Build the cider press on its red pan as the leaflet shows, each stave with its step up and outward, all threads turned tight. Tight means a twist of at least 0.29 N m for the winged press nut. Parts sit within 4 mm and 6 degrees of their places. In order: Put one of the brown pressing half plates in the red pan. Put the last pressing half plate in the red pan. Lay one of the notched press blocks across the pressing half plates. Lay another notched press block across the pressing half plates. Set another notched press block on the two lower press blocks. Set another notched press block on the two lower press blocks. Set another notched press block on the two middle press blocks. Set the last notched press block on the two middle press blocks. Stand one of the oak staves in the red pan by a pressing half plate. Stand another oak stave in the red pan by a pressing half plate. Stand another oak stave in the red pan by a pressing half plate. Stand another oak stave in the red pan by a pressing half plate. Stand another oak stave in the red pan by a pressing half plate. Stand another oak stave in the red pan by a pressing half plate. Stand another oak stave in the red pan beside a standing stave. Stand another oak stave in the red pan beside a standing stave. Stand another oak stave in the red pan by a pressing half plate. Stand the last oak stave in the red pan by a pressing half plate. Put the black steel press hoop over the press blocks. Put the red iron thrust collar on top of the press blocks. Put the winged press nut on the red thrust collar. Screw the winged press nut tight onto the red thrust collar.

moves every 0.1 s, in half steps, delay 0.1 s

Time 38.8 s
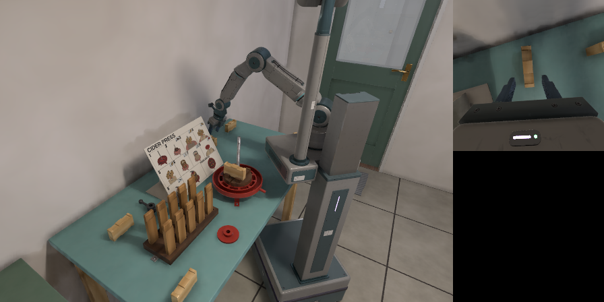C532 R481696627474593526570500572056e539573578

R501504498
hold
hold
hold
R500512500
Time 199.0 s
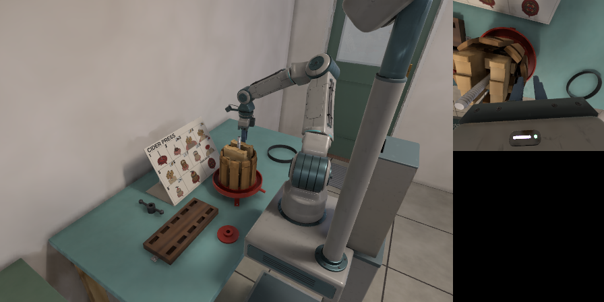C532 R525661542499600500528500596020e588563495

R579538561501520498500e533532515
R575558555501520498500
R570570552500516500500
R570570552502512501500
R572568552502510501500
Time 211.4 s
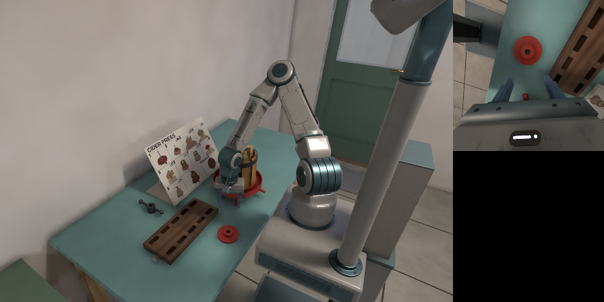C532 R505689456501600500400501509066e552568495

R499554449499492502500e433556506
R502540467e456546507
R503534484e472540508
R502532494e482534509
R500520500
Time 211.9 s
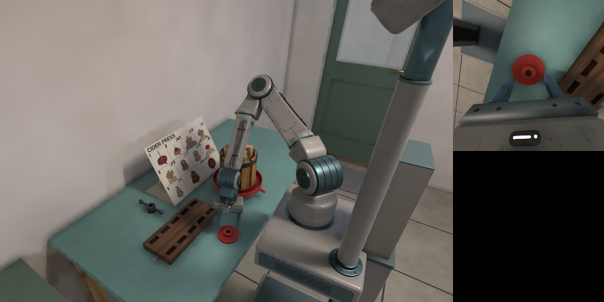C532 R504704444500600500400500504066e535582497

R500508500502498501500
hold
R500500500500500500500
hold
hold
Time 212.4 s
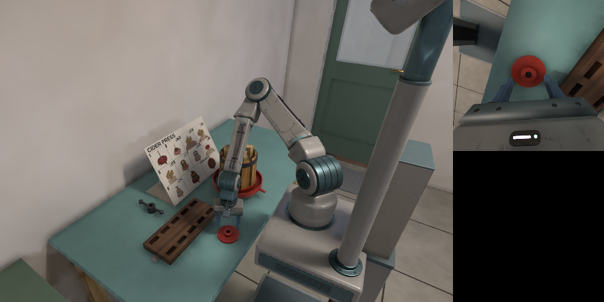C532 R504706444500600500400500503066e534585498

R500510500
R500522500
R500534500
R500540500
R500534500
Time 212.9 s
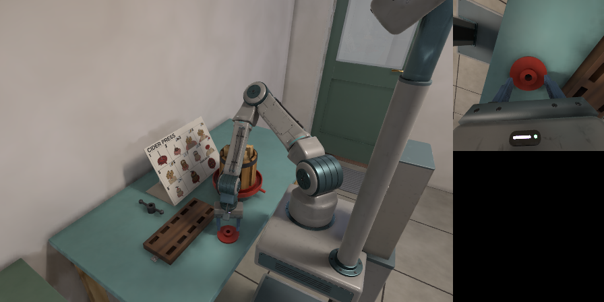C532 R504710444500600500400500503066e532589499

R500524500
R500512500
R500506500
hold
hold
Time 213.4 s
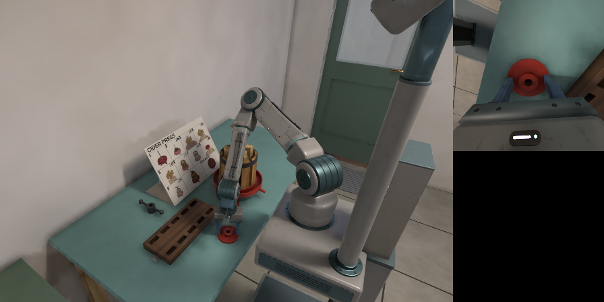C532 R503716444500600500400500503066e530595500

R500498500500500500460
R500498500500500500460
R500500500500500500460
R500500500500500500490
R500498500500500500490
R500484500500500500490e510488501
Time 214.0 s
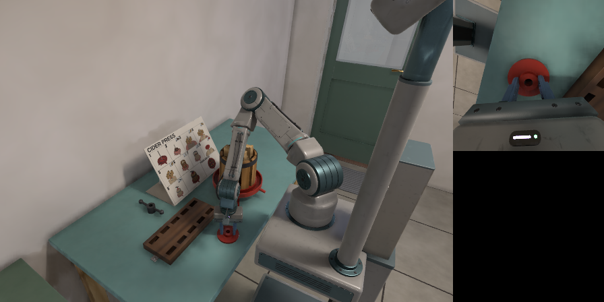C532 R503716444500600500400500503040e530595500

R501468503
R501460509
R502456520
R507442538
R510428554e574414490
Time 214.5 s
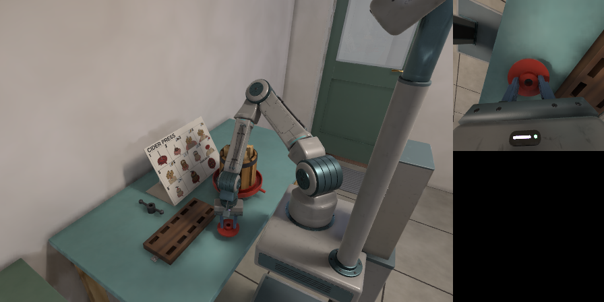C532 R504707447500600500400500503040e534587499

R512420562e589412484
R513416565
R512412562
R512408561e598434468
R512408561500502500500e600450471
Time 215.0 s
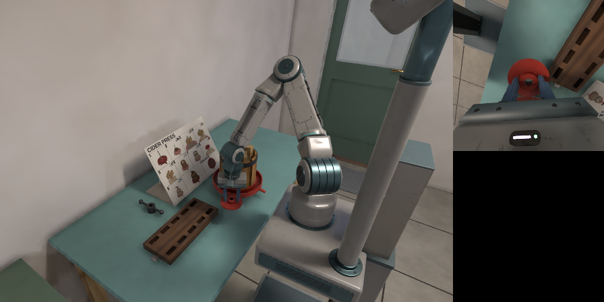C532 R507687462500600500400500503040e557564493

R513408559e594460469
R512408556
R512408556
R511410558
R510410562e562492478
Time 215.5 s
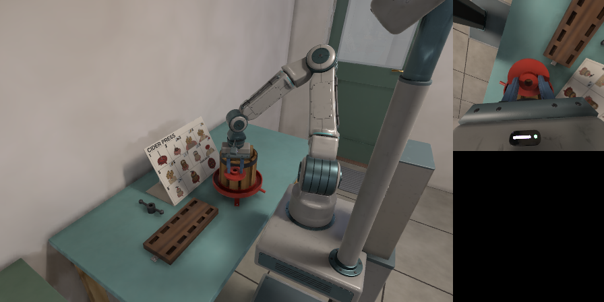C532 R511660479500600500400500504040e581553484

R510414566
R511420571
R511428579
R511436585500502500500
R510450593
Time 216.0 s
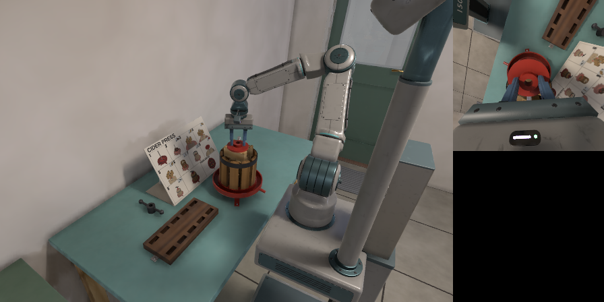C532 R513640496500600500400500504040e594552480

R509462597
R507480584
R505496564
R501510536e498520520
R500520513
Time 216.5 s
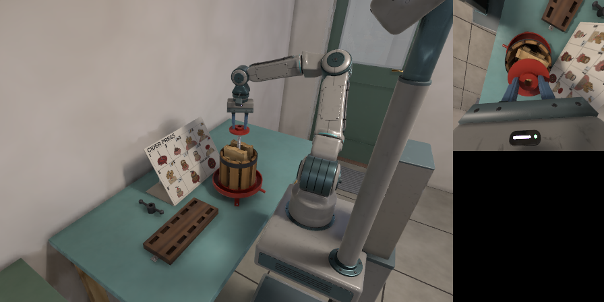C532 R516633519500600499400500505040e595557485

R499524502
R499522497
R499512497
R501504498
hold
